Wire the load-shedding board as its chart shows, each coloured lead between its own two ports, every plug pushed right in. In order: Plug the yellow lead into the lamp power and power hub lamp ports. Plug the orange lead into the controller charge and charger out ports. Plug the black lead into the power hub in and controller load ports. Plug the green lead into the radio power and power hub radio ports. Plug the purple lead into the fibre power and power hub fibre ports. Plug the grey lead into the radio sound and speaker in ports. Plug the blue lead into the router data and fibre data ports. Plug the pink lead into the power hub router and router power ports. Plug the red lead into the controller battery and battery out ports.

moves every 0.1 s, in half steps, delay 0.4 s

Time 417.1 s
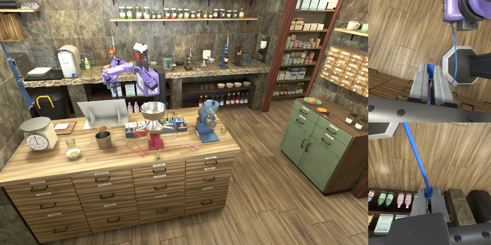C532 R297756823485596522418501443011e295679893 L301723778484589543593500536011e389654749

B501500582
B501500583
L502500501 B501500584
R502498501 B501500586
B501500586
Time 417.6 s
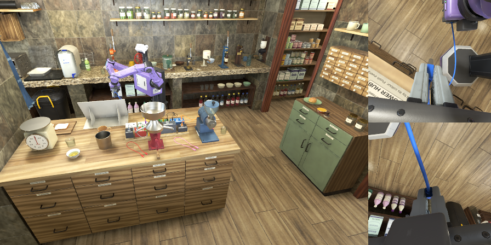C532 R307756793479596517437501422011e285679860 L323723751472589537579500561011e415654748

B501500585
B501500583
B501500581
B501500579
B501500577
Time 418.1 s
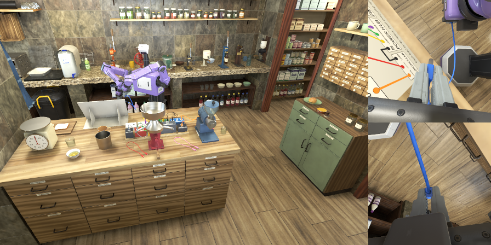C532 R328756765475596510465501406011e285679822 L356723730462589526556500583011e444654756

B501500573
B501500569
B501500564
B501500559
B501499554
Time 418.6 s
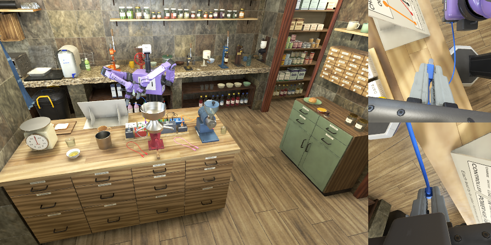C532 R354756745473596502494501400011e297679787 L391723721456589514529500596011e468654772

B501499549
R497500501 B501499543
L497500501 B501499536
B500499530
B500499523
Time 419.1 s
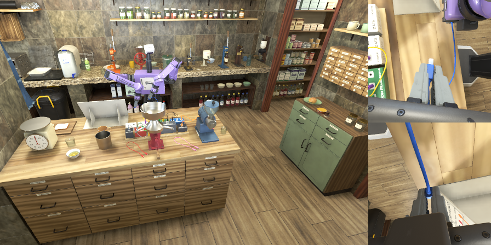C532 R377756736473596496517501401011e313679763 L419723721454589503507500600011e483654788

B500499516
R497500501 L496498499 B500499509
R498500499
hold
hold
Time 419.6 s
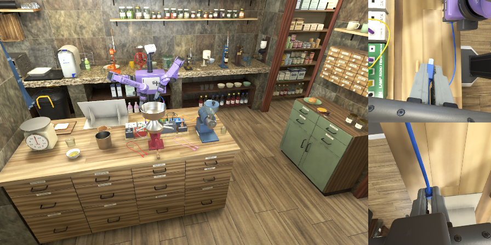C532 R389756734474596493528501404011e324679752 L433723723454589498495500600011e489654799

hold
L502500501
hold
hold
hold
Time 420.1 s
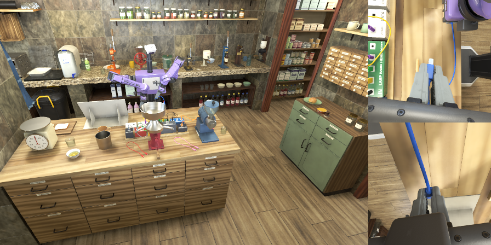C532 R390756734474596493529500404011e325679750 L433723723454589498494500600011e489654800

R499500497502482494500 B500500500
R499498496504464489500
R499496489507442483500
R499494483510430480500
R497494476515422479500
R497492470517418480500
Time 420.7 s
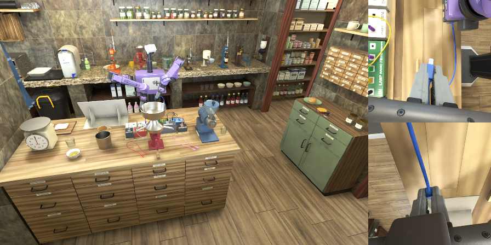C532 R390756734476597492533501406011e324679751 L434723723454589498494500600011e489654800

R499492464521418481500
R497492461522418484500
R499492458523418486500
R497492455524418489500
R497492451525418493500
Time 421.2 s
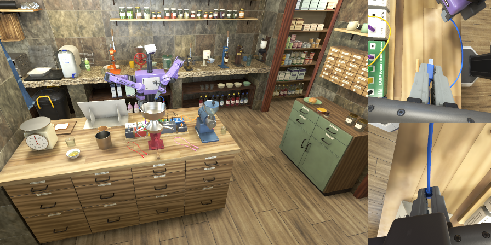C532 R390755729493600493575501434011e315682753 L434723723454589498494500600011e489654800

R495492448525418495500
R496490444526418498500
R497490442525420501500
R498490441524420505500
R496492438523420507500
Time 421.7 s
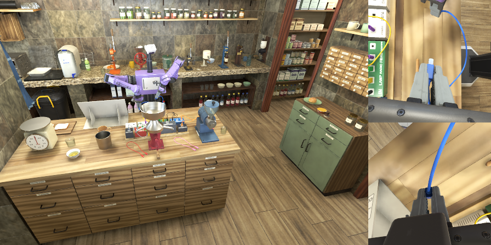C532 R389753720501600510599501486011e314685753 L434723723454589497494500600011e489654800

R497492436522420509500
R497492436521420513500
R497492434520420517500
R496492434517422518500
R496492432515422519500
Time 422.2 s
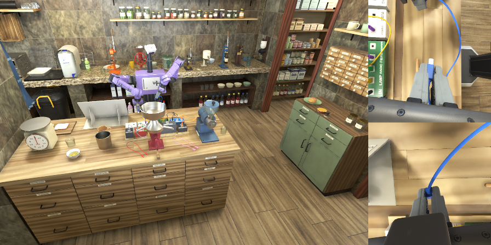C532 R388751708488596525591500541011e328684747 L434723723454589498494500600011e489654800

R494492431512422521500
R495492429510422522500
R495494429509422526500
R495496427504422526500
R494498427502422526500
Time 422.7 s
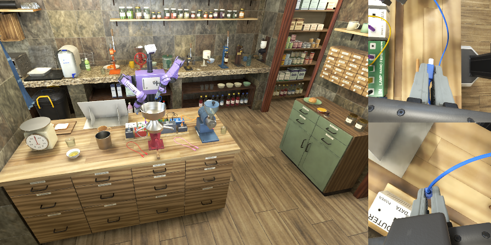C532 R387750696466590526561500580011e352685745 L434723723454589498494500600011e489654800

R492504424500426525500
R490514426499434523500
R489528434499454516500
R489540448
R492544466
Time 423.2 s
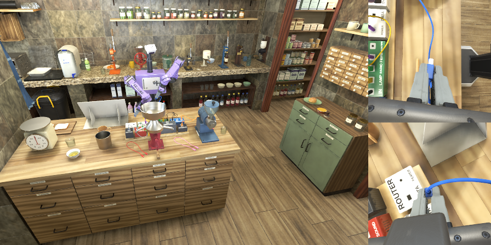C532 R386749680441581503506500600011e370691746 L434723723454589498494500600011e489654800

R493538481
R497524491498498499500
hold
R498504499
hold
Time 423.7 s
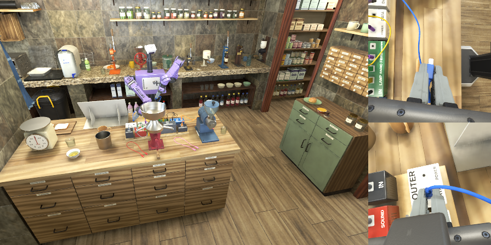C532 R384755669435575488481500598011e374700745 L434723723454589498494500600011e489654800

hold
hold
R502504501502498501500
R503508499
R504512499
R503512499
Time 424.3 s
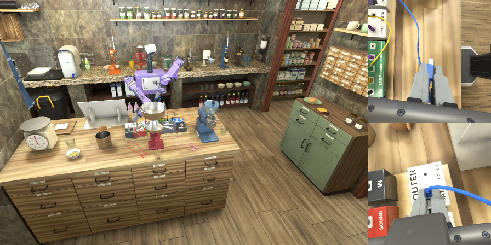C532 R384758668436576487480500598011e374702745 L434723723454589498494500600011e489654800

hold
hold
hold
hold
R501500498
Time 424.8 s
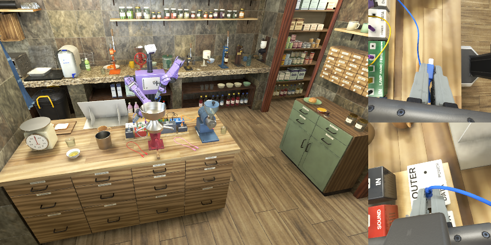C532 R385759668436575487479500598011e375704745 L434723723454589498494500600011e489654800

R497502495
R496504492500498500500
R495504494
R497504495
R499508497
R498512499
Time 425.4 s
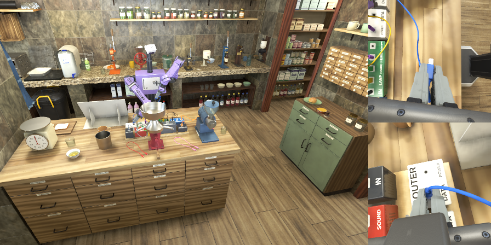C532 R385760668436576487479500598011e376705745 L434723723454589498494500600011e489654800

R500514500
R498518499
R498520499
R498520499
R498520499
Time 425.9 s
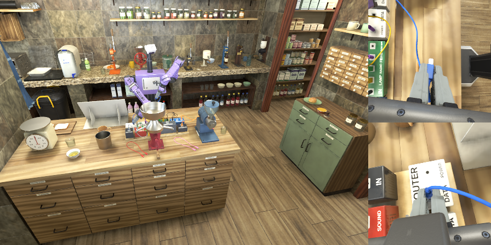C532 R384761667436575486479500598011e376707745 L434723724454589497494500600011e489654800

R498524499
R496528499
R496530499
R496528499
R499502497500500500500
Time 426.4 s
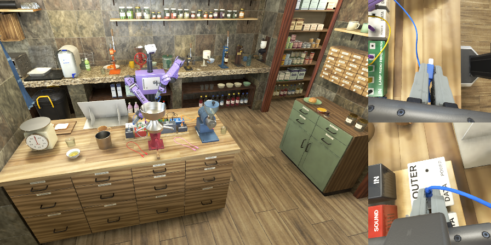C532 R384763667435575485478500598011e376709745 L434723724454589497494500600011e489654800

R497502497503500499500
hold
hold
hold
hold
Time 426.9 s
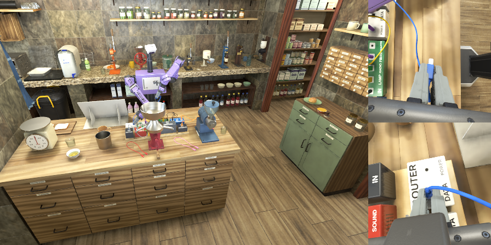C532 R384764667435574485478501598011e377710745 L434723724454589497494500600011e489654800

R496504499500500500516
R496504499501500498500
hold
R499500502
R501498503
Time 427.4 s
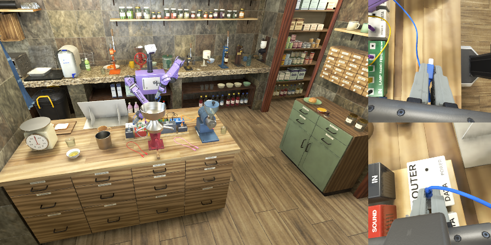C532 R384764667435575486478500598011e377709745 L434723724454589497494500600011e489654800

R501494503 L497500501499500504500
R502486501 L490498499496498511500
R502480501 L484496497494498519500
R502476501 L480496498493498523500
R506462502 L471496497490496532500
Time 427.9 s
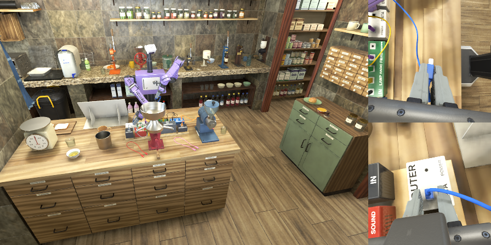C532 R384764667436576486478500598027e376708745 L434723723454589498494500600011e489654800

R505442504 L458496500486492546500
R503412505 L445494502482484559500
R498384506 L441496502480478565500
R483366507 L442496505481468567500
R463362510 L451500503484460566500
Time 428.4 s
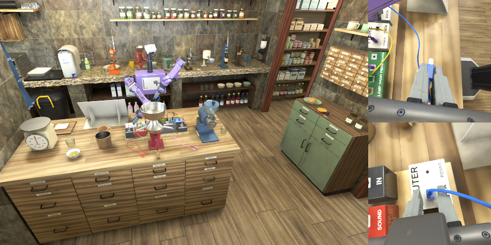C532 R385759667436576486478500598027e376706745 L429722723441580493492503600011e494656801

R436370511501502498500 L463508503489450562500
R412384512501504496500 L479520502496440553500
R395396513501506496500 L499532502506432540500
R386402517502506494500 L520544504515428526500
R382400522502508494500 L532550512524432510500
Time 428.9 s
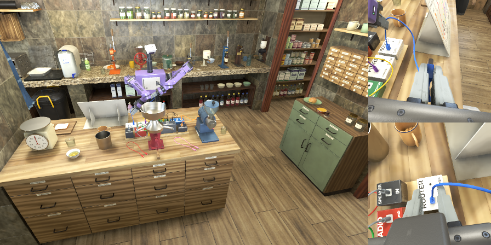C532 R382735668436576486478500598027e373693747 L418722723416545470471508595011e512667801

R383406526502508492500 L540558519533438496500e503498505
R392410525502508492500 L544562520541448483500
R402414526503508490500 L548562521546456473500
R424422529503510490500 L549560526551464466500
R450430533504512489500 L553556533554472460500
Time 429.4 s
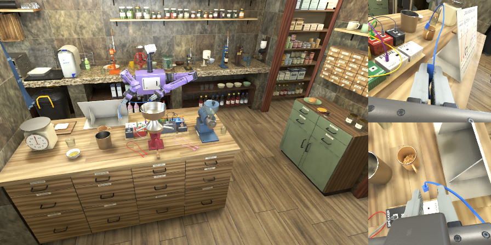C532 R361714671439578488482500598027e356674751 L419729724430531436431491572011e527692801

R474446530502510488500 L553548538556478455500e417382518
R490468520502508492500 L553538538559486453500e424408510
L544530539560494454500e438440497
L534522540559500458500
L521514540553504464500
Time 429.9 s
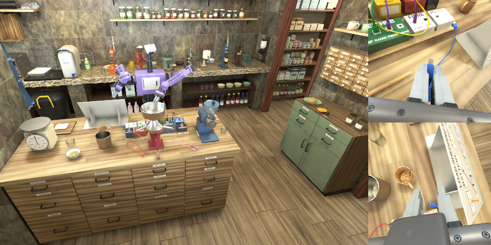C532 R344698677444583494488500599027e344664757 L428741729457564436413488547011e519675803

L513506540547506469500
L507500531536506478500
L502498520
hold
hold
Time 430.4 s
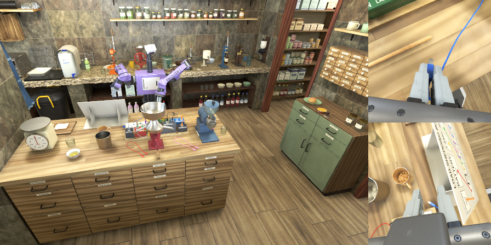C532 R343695678446584496491499600027e344662758 L436747736483592465409498541011e507663802

hold
hold
hold
L499498504
L498494508500498500500
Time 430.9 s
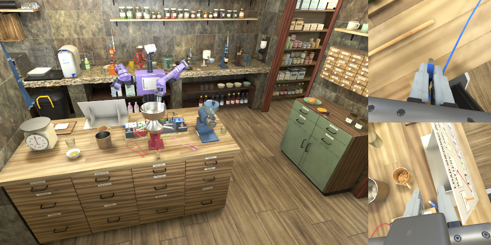C532 R343695678446584496491499600027e344662758 L437747739489597478410500543011e504662800

L496492511
L496490513501496498500
L496492513
L496490513
L496490511502498501500
L496490511502496501500
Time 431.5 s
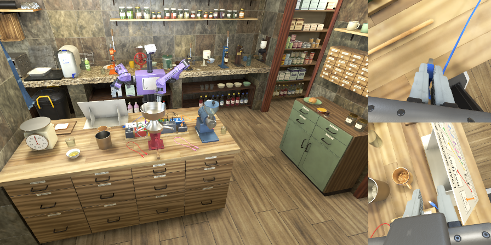C532 R343695678446584496491499600027e344663758 L436746740489597477409500542011e504661800

L496492511
L496492513500496500500
L496492513501496498500
L496490513
L496490513503496499500
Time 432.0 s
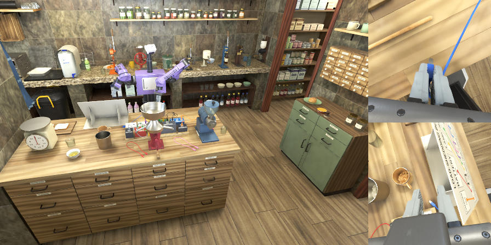C532 R343695678446584496491499600027e344663758 L435744743490597478408500540011e503660802

L496492513
L496492511502496501500
L496492511
L496490511500496500500
L496490513
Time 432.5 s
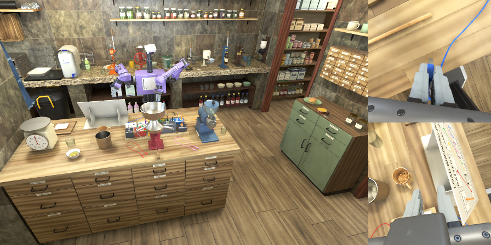C532 R343695678446584496491499600027e344663758 L435743745492597478407501538011e503659803

L496490513500496500500
L496492511
L497494510
hold
hold
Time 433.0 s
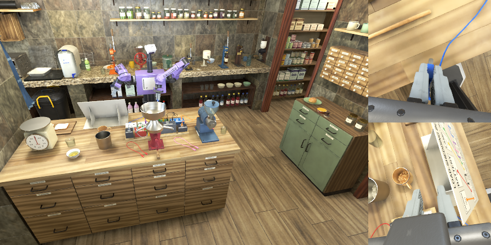C532 R343695678446584496491499600027e344663758 L434741748492597479406500535011e503658804

hold
hold
R510502509499514491511 L504502501507490498500
R519504521500530481500 L508504502512482495500
R537510537498544472500 L513510506518474495500
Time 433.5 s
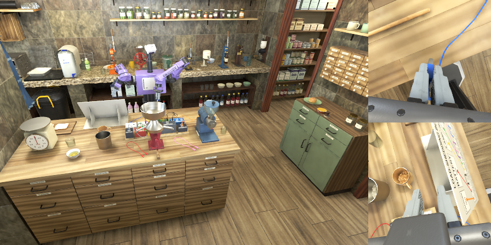C532 R343695678446584496491499600027e344663758 L433740749492597479406500534011e503657805

R549514551496552467500 L518514508521470494500
R558516564494556465500 L526518512525466495500
R563516572492558464500 L533522516526464496500
R565514575489560463500 L538526520526464496500
R563512574486562464500 L540530521528462498500e505508491
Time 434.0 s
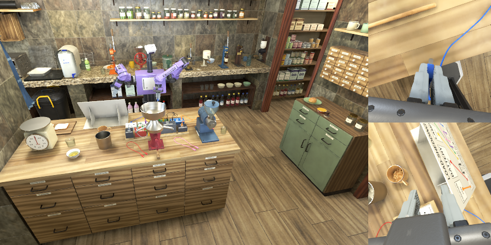C532 R347696682455589503507500600038e344663758 L435741750496599485403500525011e501657804

R559508573482562465500 L542530519528462498500e511512493
R553504571479564466500 L544530520527462500500e516516495
R546502567475566465500 L546532521527464502500e525520495
R543502564471568466500 L545532523526464504500
R539504556466570468500 L545532523525464506500
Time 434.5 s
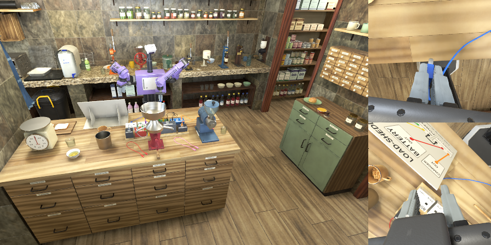C532 R358699694479597509543501590038e331660763 L441745753500600501400500502011e501659802

R536510551465572472500 L543532522525464506500
R536516547462572475500 L544532520525464508500
R537526543460572481500 L544532520525464508500
R539538537459570485500e469512524 L542530519524464510500
R542552532459568489500 L540528519524464512500
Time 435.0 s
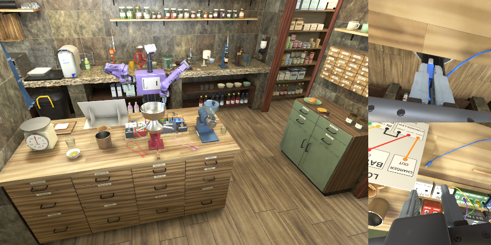C532 R367701707502600495579501561038e310665770 L450752757495598519403500476011e506663801

R545566524461564492500 L535524515523464513500
R548578521463560497500 L529522513521466513500
R550588515465556499500 L524518510519470512500
R553596512466554502500 L518514508515474511500
R553600510467552504500 L513508506512478510500
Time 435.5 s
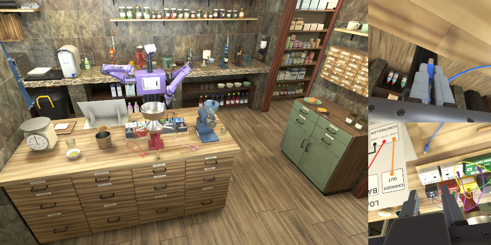C532 R376708716503592461599501510038e300670775 L459759761480592534414500450011e514669802

R553602510470550508500 L507504504510482507500
R550598507472548508500 L504502501
R546588506474546511500
R537572503476542511500
R527554502478536510500 L500500500499500502500
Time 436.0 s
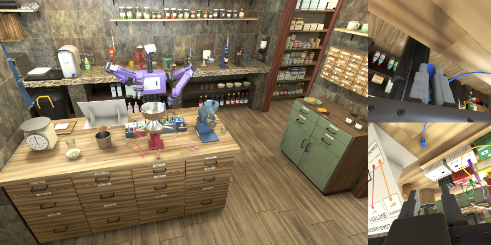C532 R385725719484581444597500474038e314663769 L463762763467586539424500435011e521675805

R516532503485524508500
hold
hold
hold
hold
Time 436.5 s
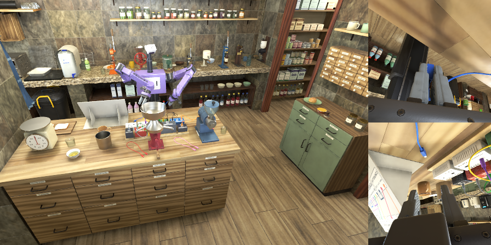C532 R394742720458567439582500443038e344662759 L464762763463584540427501431011e522676805

hold
R489516488497494501500
R476536476494486505500
R462558461492480506500
R450574451489478507500
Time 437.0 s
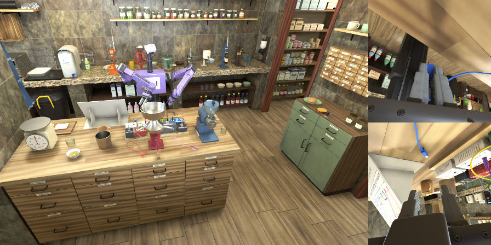C532 R395744720455565439580500440038e349663758 L464762763463584540427500431011e522677805

R445586443490476505500
R441592442490478505500
R444592445490478505500
R448586450491480503500
R461572463493486502500
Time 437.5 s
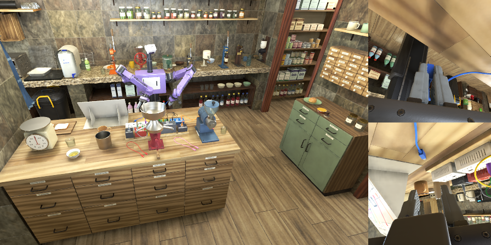C532 R389753713459561432586500449038e347665756 L464762763463584540427500431011e522677805

R474558475
R486544485
R494532494
R499518497
R498510499
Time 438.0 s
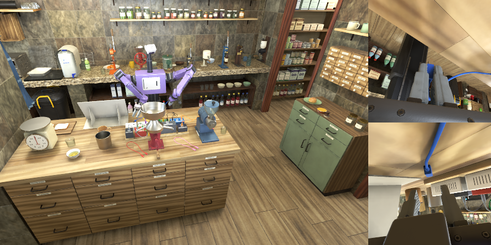C532 R378770703467555423592500461038e343674750 L464762763463584540427500431011e522677805

R496502501
R491500503
R488500505
R487500507
R486500506
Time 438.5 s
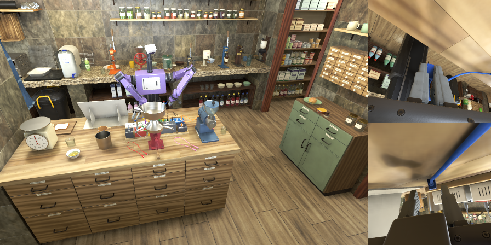C532 R377775702468555423592500461038e344679747 L464762763463584540427500431011e522677805

R486500506
R488500505
R490498505
R496490505
R501480509e501480511
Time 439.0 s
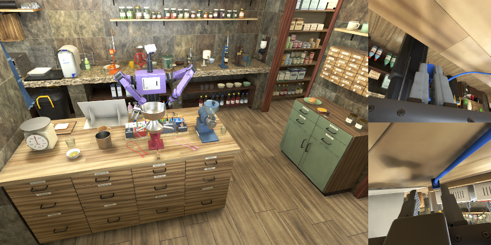C532 R375775703468555423592499461038e342678747 L464762763463584540427500431011e522677805

R514474523
R525472539
R535474555 L499500502
R538476558
R528484544
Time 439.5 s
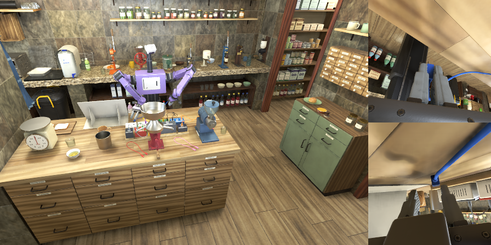C532 R374774704468555423592499461038e341677748 L464762763463584540427500431011e522677805

R516492524
hold
hold
hold
hold
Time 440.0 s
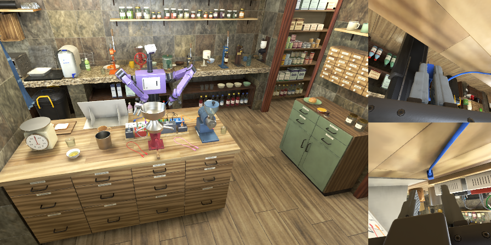C532 R380769714468555423592499461038e346673751 L464762763463584540427500431011e522677805

R486510477
R473522454499502502500
R464532441
R467536446
R476534463
R487530481
